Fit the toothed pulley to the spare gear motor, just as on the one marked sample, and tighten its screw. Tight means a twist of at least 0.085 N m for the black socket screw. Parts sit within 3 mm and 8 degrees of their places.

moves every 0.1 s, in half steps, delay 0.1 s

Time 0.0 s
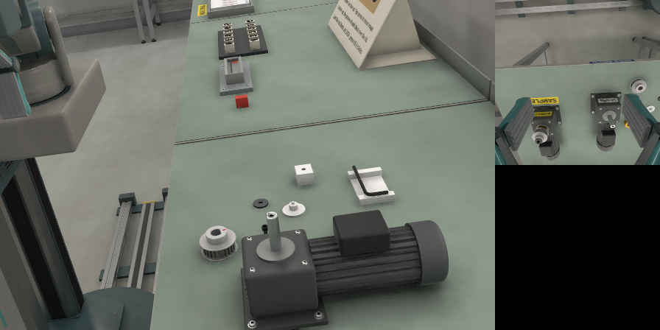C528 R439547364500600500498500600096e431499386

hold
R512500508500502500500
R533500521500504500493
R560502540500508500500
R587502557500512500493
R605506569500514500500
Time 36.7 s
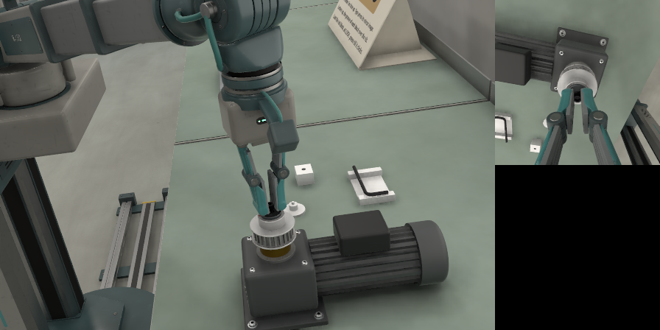C528 R496586392500600500402500480008e480534411

R500504500500650500500
R500504500500652500500
R500504500500652500500
R498504501500652500500
R498504501500652500500
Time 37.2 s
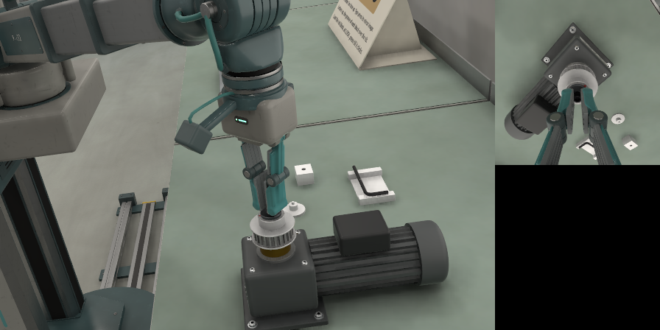C528 R496586392500600500433500574008e480534411

R498502501500652500500
R498502501500652500500
R498502501502652499500
R498502501502652499500
R498502501502652499500
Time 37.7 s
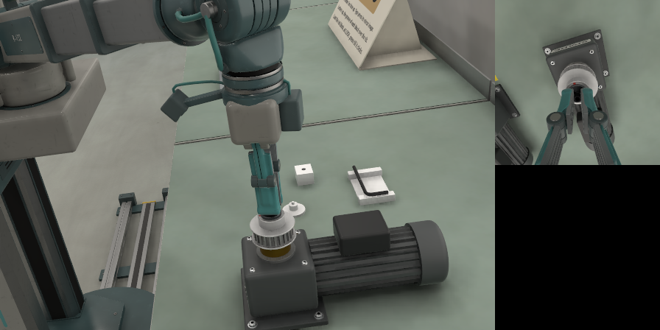C528 R496586392500600500531500595008e480534411

R498502501503652501500
R499502503503652501500
R499502503502650499500
R499502503500650500500
R499502503500650500500
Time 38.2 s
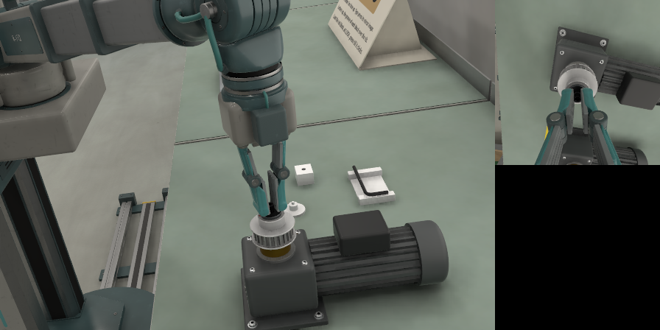C528 R496586392500600500598500521008e480534411

R499502503502650499500
R499502503502650499500
R499502503502650499500
R501502502502652499500
R501502502502652499500
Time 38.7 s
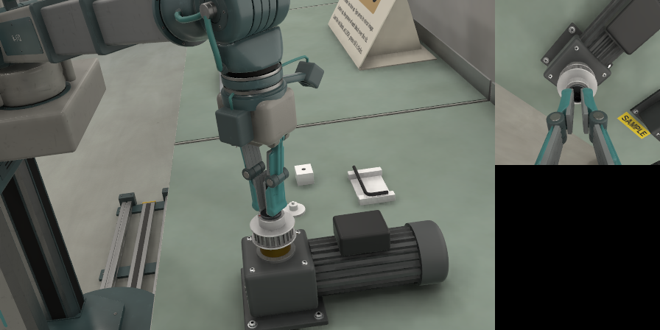C528 R496587392500600500567500426008e480534411

R501502502502650499500
R501502502500648500500
R501502502500636500500
R501502502500622500500
R501502502502594499500
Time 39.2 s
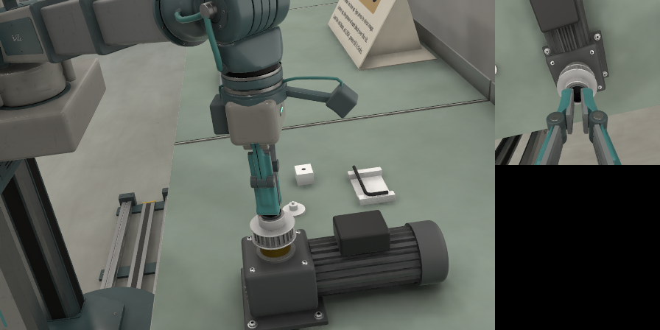C528 R496587392500600500473500404008e480534411

R500502500502568499514
R500502500502540499509
R500502500500520500500
R500502500500508500500
R500500500500496500500
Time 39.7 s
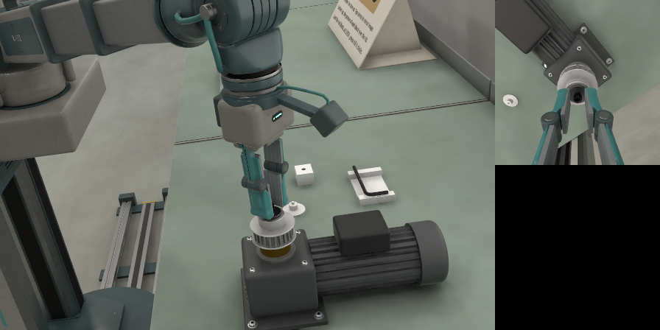C528 R496587392500600500438500421017e480534411

R500498500500456500500
R500500500500410500500
R500500500500376500500
R500500500500360500500
R500500500500356500500
